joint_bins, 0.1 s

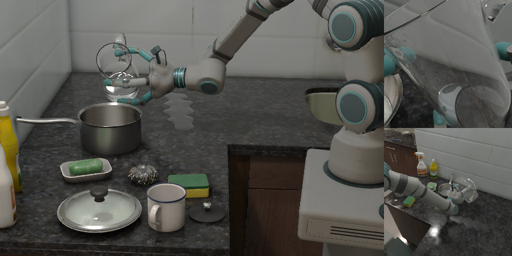R joints 38 17 34 87 132 53 -53, 719 -273 150, 100 -2 -10, -3 -99 -12, 126, tips 0 -63 178, 67 38 179, -74 25 178. Camera 135 1433 763, 19 -90 -39, -98 -21 2

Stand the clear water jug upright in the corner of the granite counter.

128 127 125 128 125 124 141 153 128 128 128 128 128 128 128 128 128
